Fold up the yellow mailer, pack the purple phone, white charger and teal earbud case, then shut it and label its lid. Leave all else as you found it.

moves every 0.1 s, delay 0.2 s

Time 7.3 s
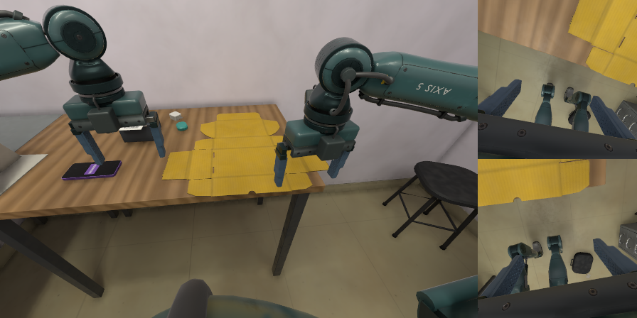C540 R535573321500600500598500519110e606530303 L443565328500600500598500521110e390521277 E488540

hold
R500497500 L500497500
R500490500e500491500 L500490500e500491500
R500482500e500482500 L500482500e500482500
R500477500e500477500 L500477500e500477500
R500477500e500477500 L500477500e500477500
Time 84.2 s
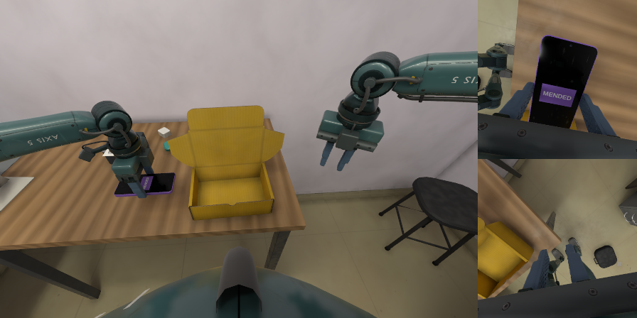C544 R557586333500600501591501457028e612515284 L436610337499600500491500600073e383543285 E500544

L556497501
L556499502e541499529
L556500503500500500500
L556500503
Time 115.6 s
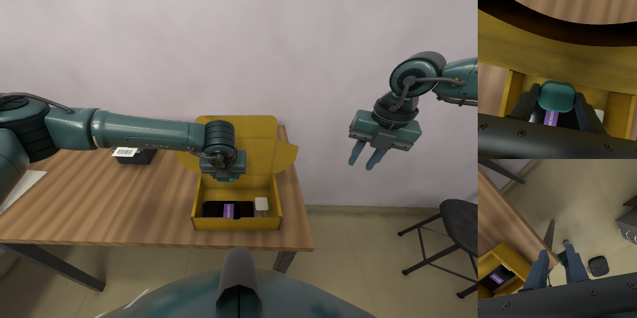C544 R574586333500600500591501458028e620519275 L489612345500593538600501500055e418543309 E500544

L500528500
L500521500
L500513500
L500508499500499500510
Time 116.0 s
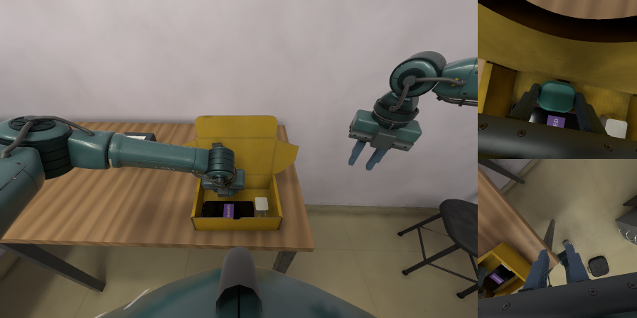C544 R574586333500600500591501458028e620519275 L489627345500593538600501500055e420551309 E500544

L500503499500499500506
L500501500
hold
hold
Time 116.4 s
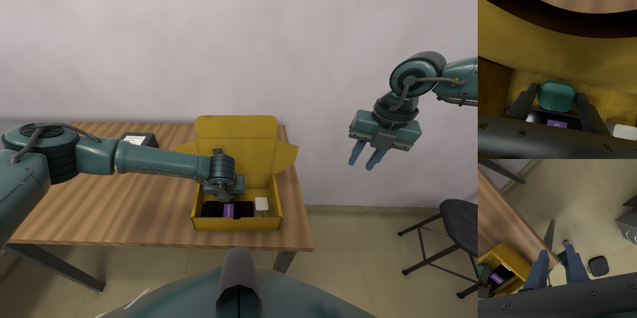C544 R574586333500600500591501458028e620519275 L489631344499593538600500500061e421554309 E500544

hold
R487496505495512503500 L500477500
R473493511491525506503 L500455500
R467492517490530507500 L500446499499500500500
R469492520490530508500 L499450495497499500496
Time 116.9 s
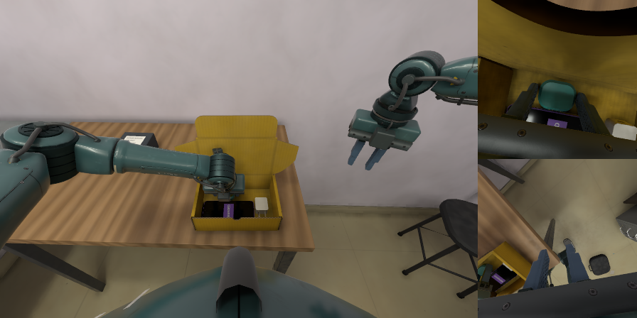C544 R573585334498600498588501452028e618518277 L489628344499593538600501500061e420552309 E500544

R470492524492530509500e479498522 L496460478492497500500
R469492526493531510500e481499518 L493473459487496500495
R467493524495530511500e485500514 L491482449486495499500
R465495520496530511503 L489484447487493499496
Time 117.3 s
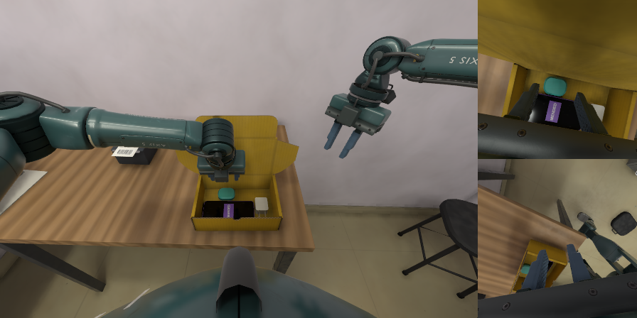C544 R559581342483598487558500419031e609517288 L488607340499594533600500502057e416541309 E500544

R460497513498531510500 L485480450486489499500
R460498506499529509500 L481476458486484498497
R473498501499519506500 L477471473486477497500e474487486
R490499500500507503500 L475469491486472496500
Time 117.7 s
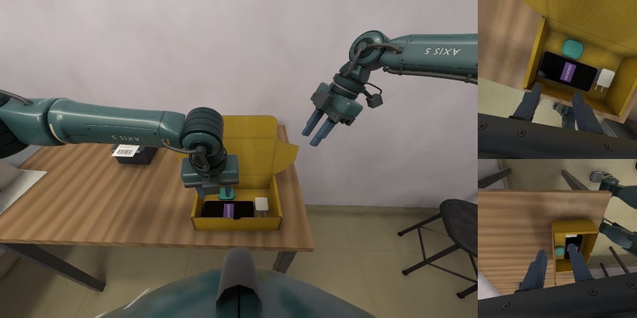C544 R544579351463593493517499401034e604517292 L483599319498599514599500513050e410537306 E500544

L476470509488469495500
L478472522490468495495
R501500500 L480475532491468494500
L481478538493468494500
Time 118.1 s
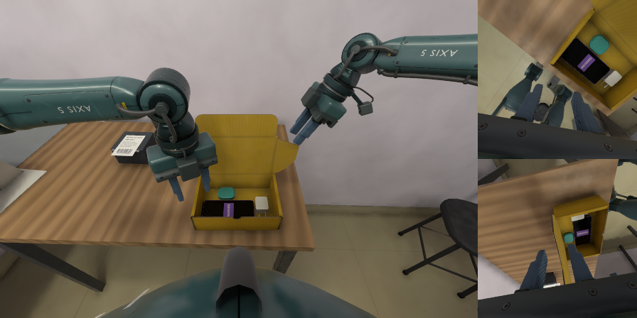C544 R537578351457590499500499400034e604516292 L473585314503600495587500549047e399532299 E500544

L482481543494468493500
L484484546495469492496
L485489547496469492500e497499498
L486495545497469491496e498500499
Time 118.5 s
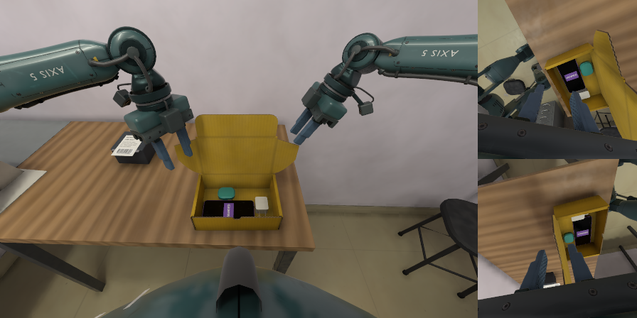C544 R537578351457590499500499400034e604516292 L465575329517598489555500584042e394531295 E500544

L491509535498471489500
L495521524499475487500
L498517512500486492500
L500507504500495497500
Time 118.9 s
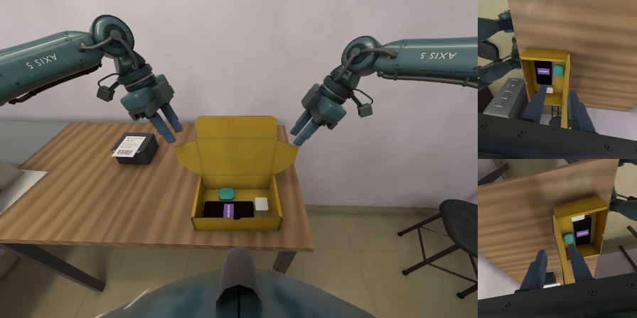C544 R537579351457590499500499400034e604517292 L459575348535594495513501599034e392534294 E500544

hold
hold
R494512500 L505512500
R488524499500500500490 L511524500501500500490
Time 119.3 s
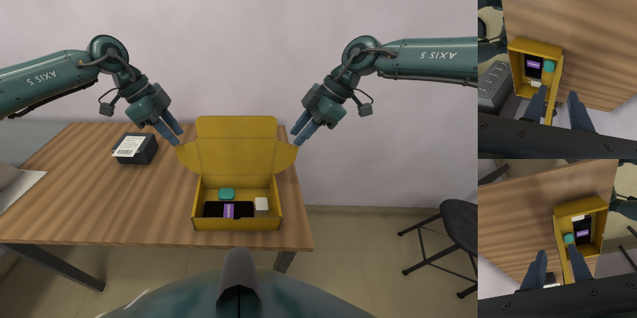C544 R537579351457590499500499400034e604517292 L459579351542591499500501600034e390537293 E500544

R486530499 L514531500
R487527500500500500470 L513528501500500500467
R492516499 L508516500
R497506500
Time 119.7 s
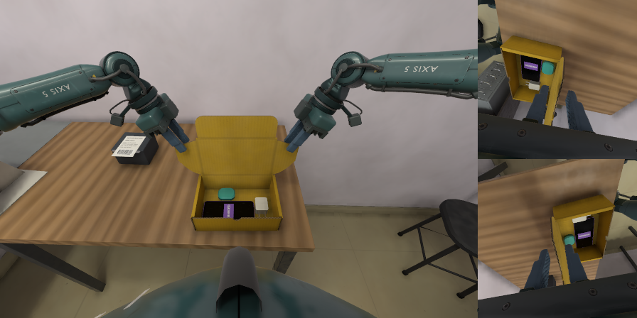C544 R533587351457591499500499400024e602520295 L463587351542591500500500600025e391540294 E500544

L500500500
R500500499500502500500 L500500499500498500500
R500500497500512500500e503489494 L501500498500488500500
R499500495500523500500 L501500496500477500500
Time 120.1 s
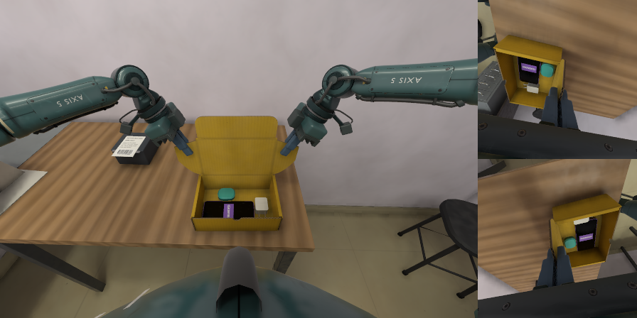C544 R531591351458591499500499400002e601521297 L465592351542591500500501600003e392542295 E500544

R499500494500529500500e505484490 L502500494500471500500
R498500494500530500500e506492492 L502500494500470500500
R497500495500530500500e505498495 L503500495500470500500
R496500495499530500500e502498498 L503500495499469500500
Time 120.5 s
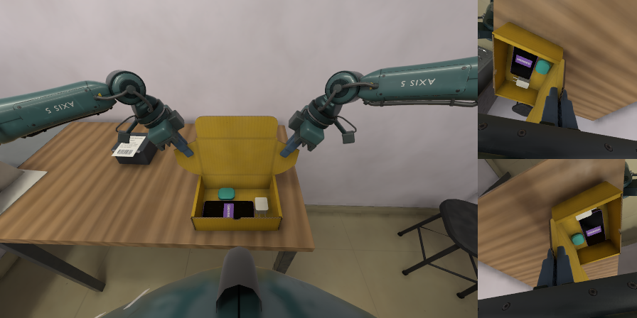C544 R531591349459590512472500404002e603516293 L465591349541591512472500596002e389541292 E500544

R496500495499530500500e498498501 L504500496499469500500
R495500496499530500500e493494503 L505500496499470501500
R495500496499531499500e487491506 L505500497499470501500
R494500496499530499500e486497509 L505500497499470501500
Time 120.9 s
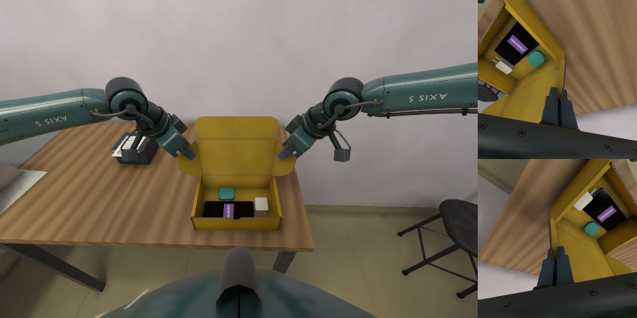C544 R530591347468590528434500425002e604515291 L466592347532590528433500574002e387539290 E500544

R494500497499530499500e484499511 L505500497500470501500
R494501498499530500500e480495512 L506500498500470500500
R494501499500530500500 L506500499500470500500
R494501499499530499500 L506500500500470500500
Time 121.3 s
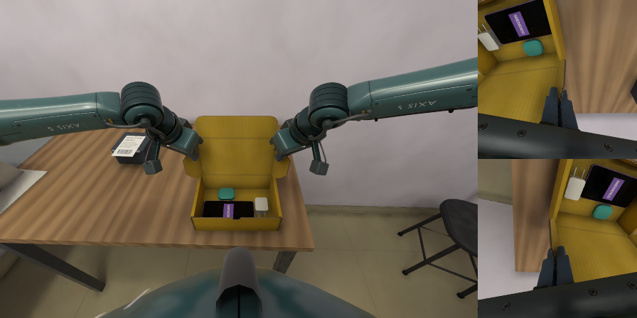C544 R528591346484591539408500462002e599512294 L468591346516591539408500538002e391536294 E500544

R494501500499530499500 L506500500499470500500e526495517
R494501500499528500518 L506500500499472500518
R496501500500518500500 L504500500500482501500
hold
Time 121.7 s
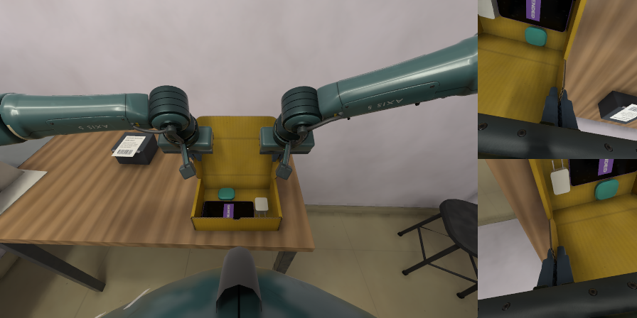C544 R525591345502591542400500505002e588510300 L471591345498591542400500495002e401535301 E500544

hold
hold
hold
hold
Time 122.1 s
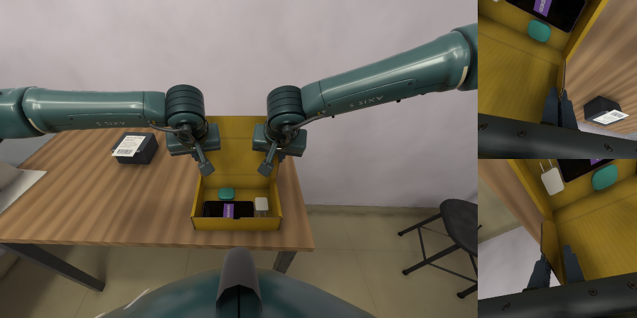C544 R524591345509591541402500521021e584510302 L472591345491590542402500479002e405534303 E500544

hold
R500497499500500500515 L500498498500500500515
R500484493500496500500 L500484492500504500500
R501471487499493501515e514483486 L499471486498507498511
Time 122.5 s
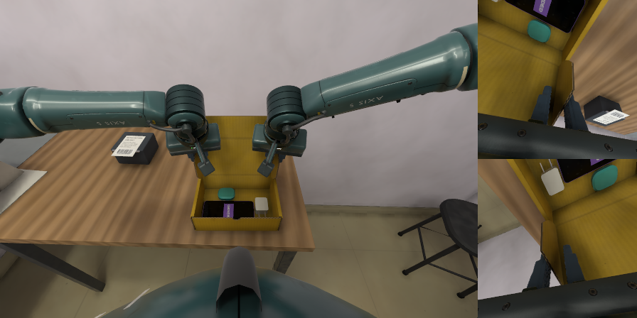C544 R524591345508591541402500521021e584510301 L472591345491591541402499479021e405534303 E500544

R507474487492499509500 L493474487492501490500
R513485492484508517500 L486486492485492482500
R517497499480514522500 L482498499480486478500
R518503502478517524497 L482503502478484476496
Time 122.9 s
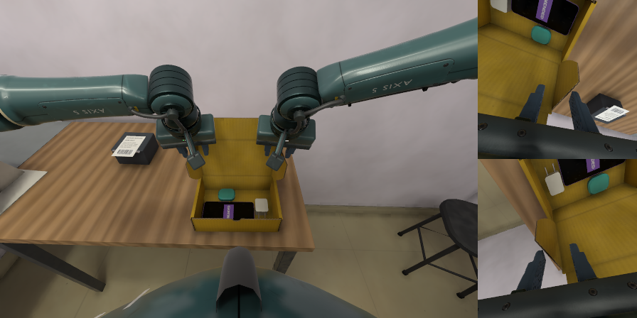C544 R525582341502593538401495516040e590506297 L471582341498593537401505484040e400532300 E500544

R518505503477518525500 L482504503477482475500
R516504504478518524500 L484504503478482476500
R512504504479518524500 L487504504478483476500
R509504504478518524496 L490504504478483476496
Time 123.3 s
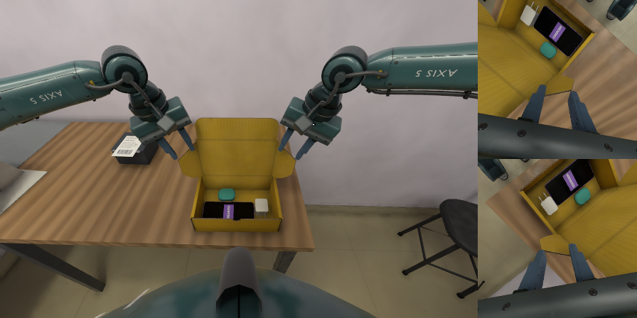C544 R533582341474596510414472543037e606517291 L463582341526596510415528456036e389538292 E500544

R507504505478518525500 L493504505478482476500
R505504506478517524500 L495504506478483476500
R505504506478517524500 L495504506478483475500
R505504507478518524496 L495503507478482476497
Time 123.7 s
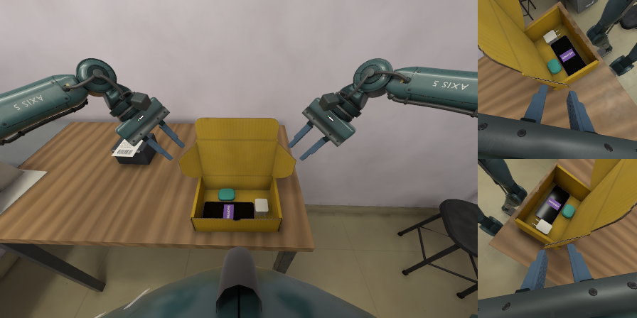C544 R537584343441580492442464573033e613530287 L459584343559581492442535426032e384546286 E500544

R505503508478518524500 L494502507478482476500
R504503508478518524500e504523495 L495502508478483475500
R500504508478517524500 L500504509479483476500
R493504508480516522500 L507504509481484478500
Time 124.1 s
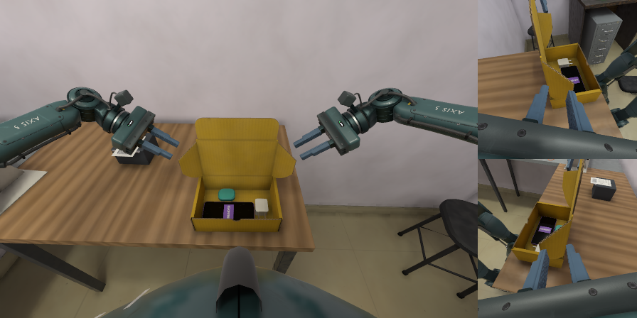C544 R540585346414551490475477594029e616541285 L456585346586551490476522406029e382555282 E500544

R479506505488510514500 L521506505488490486500
R467508502 L533508502496497495497e509508507
R464507500 L536507500
R467507499500500500500 L532506500500500500500
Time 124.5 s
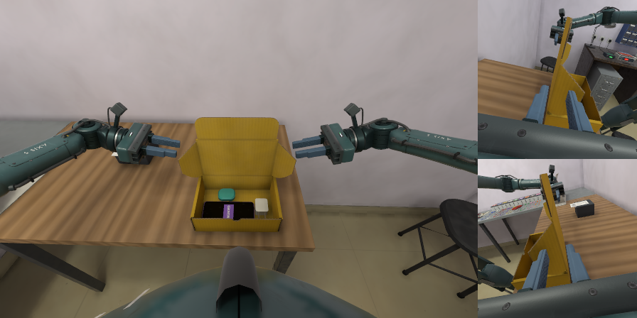C544 R537587349402521500500500600029e616550284 L459587349598521500500500400029e382563279 E500544

R469507499500500500497 L531507499
R471508499500500499485 L529508500500500501487
R480505501 L520506501
R492502503500500500482 L508502502500500500491
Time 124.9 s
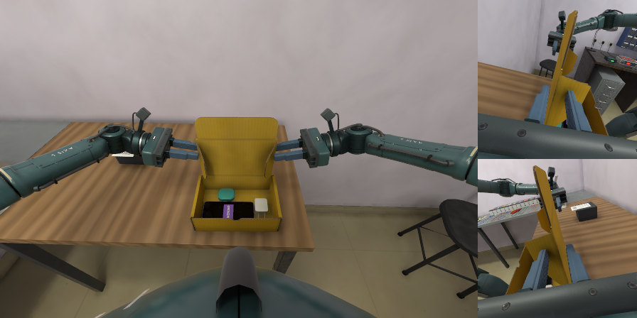C544 R523590349402520500500500600027e611553289 L473590350598520500500500400026e387566284 E500544

R498501503500500500500 L502500503500500500493
R499501501501500500500 L500500502502500500495
R500501495509500500500 L500501495509500500500
R500503488517501500500 L500502488518499500500
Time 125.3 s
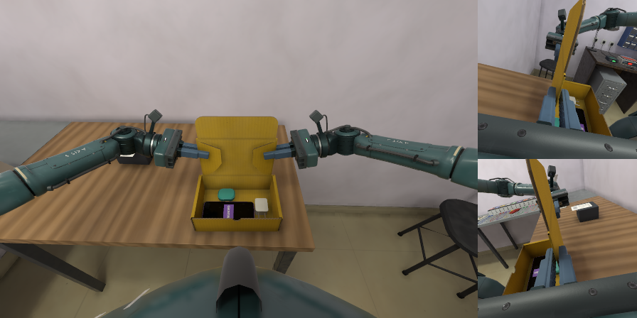C544 R518591350402520500500500600007e609554291 L478591350598521500500499400007e389567286 E500544

R500504484522501500500 L500504484522499500500
R500505483522501500500 L500505484523499500500
R500507484522501500500 L500507485522499500500
R500508484522500500500 L500508485523499500500
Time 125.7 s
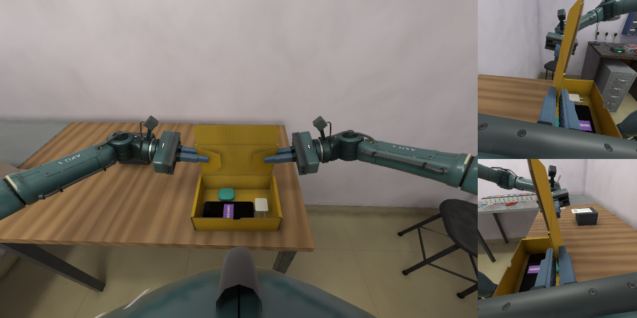C544 R518591346402520504499479598006e612556287 L478592346598520504500521402007e386568281 E500544

R500510485522500500500 L500510486523499500500
R500511486522500501500 L500511487522499500500
R500512486522500501500 L500512488522499500500
R500513487522500501500 L500513489523499500500
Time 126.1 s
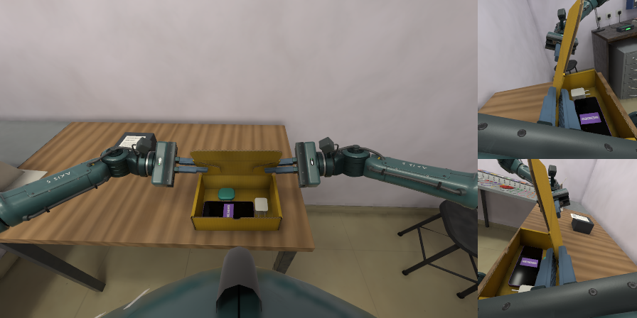C544 R518594339402519510499449586006e617560280 L478595339598518510499551414007e382572273 E500544

R500513488522500501500e503515486 L500513490523499500500
R500513488520500501517 L500512491521499500500
R500510491512500501500 L500508495513499499500
R502506493505500501517 L500503498
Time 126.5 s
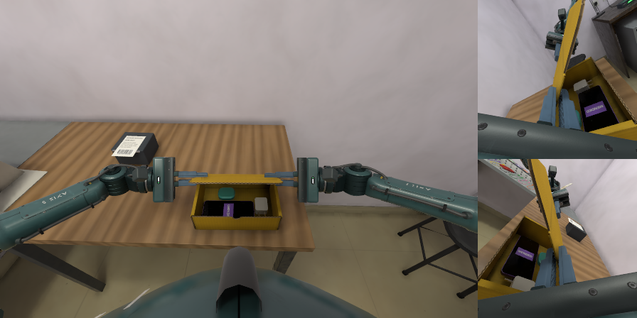C544 R518599333402514516499424565006e619567273 L478600333598514515499576435007e381577266 E500544

R513501496
R524499495
R531497494 L501500500501500500500
R530495491499499501505
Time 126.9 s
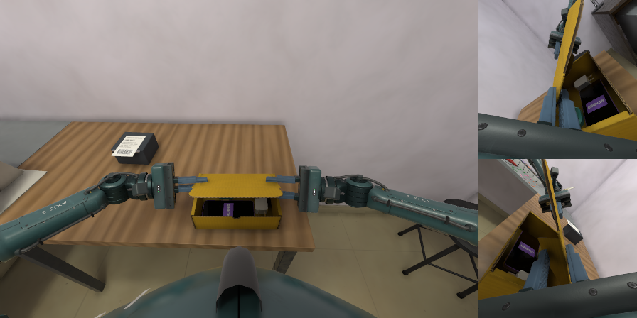C544 R520602330402511517500417555027e620569269 L478601332598512517500583444007e381579263 E500544

R520486481499495504500 L500500500
R508476471500490506500
R494473468501488507500
R486476472500489507500
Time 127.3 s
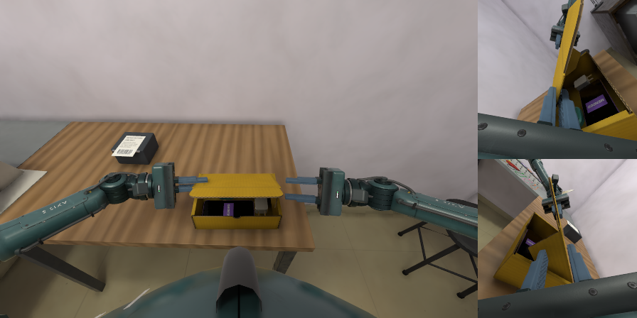C544 R531599325401509514501417556032e625564262 L478602332598513517499583444007e381579263 E500544

R489485483500494505500
R495494494500498502503
hold
hold
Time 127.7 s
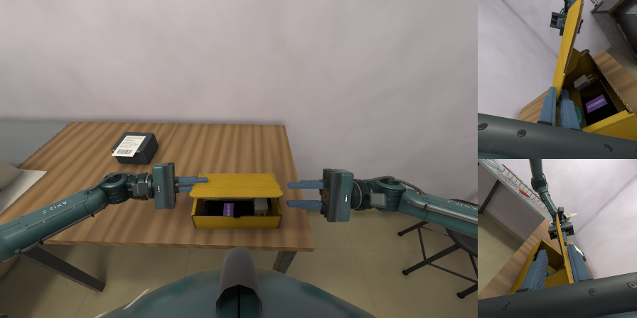C544 R528589314400500500500417556032e627562260 L478602332598513517499583444007e381579263 E500544

hold
hold
R493500501500500500494
R486500501500500500489
R483500501
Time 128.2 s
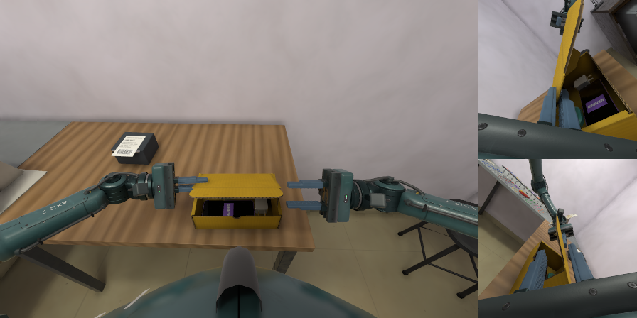C544 R528589314400500500500417556035e626562260 L478602332598513517499583444007e381579263 E500544

R484500502500500500476
R490500501
hold
hold
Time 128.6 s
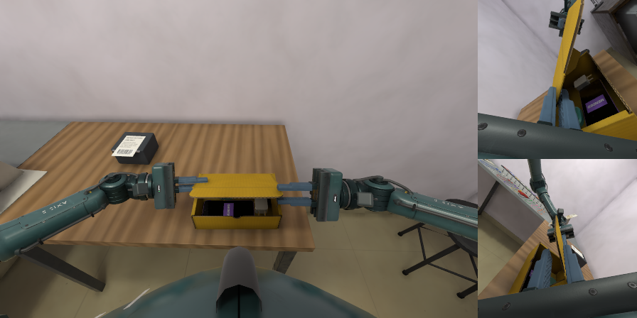C544 R521589315400500500500417556015e624565263 L478602332598513517499583444007e381579263 E500544

R501501499501500500500 L500499501500500499518
R501503498511500500500 L500500501
R500506497521500500500 L498502500500500499521
R500507497526500500500e499505497 L486501497
